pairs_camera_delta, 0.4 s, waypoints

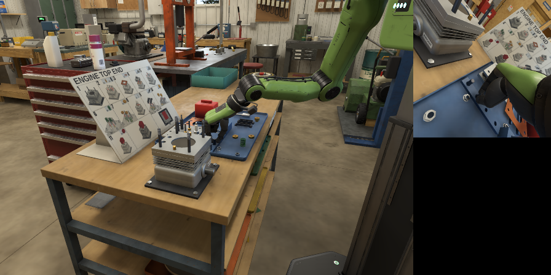R 28 7 915, -5 82 57, -100 -4 -3, 0, tips 15 35 124, 16 57 126, 6 44 68, -10 40 60. Base. Camera 1240, -1 -91 -42

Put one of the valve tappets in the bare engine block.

position x=+0 y=-8 z=-4 rotation rx=+0.0 ry=+0.5 rz=+0.2 grip=+1 thumb thumb_x=+1 thumb_y=+8 thumb_z=-2 index index_x=+1 index_y=-8 index_z=-3 middle middle_x=+0 middle_y=+1 middle_z=-3 ring ring_x=+0 ring_y=+1 ring_z=-1 | base forward=+0 left=+0 turn_left=+0.0
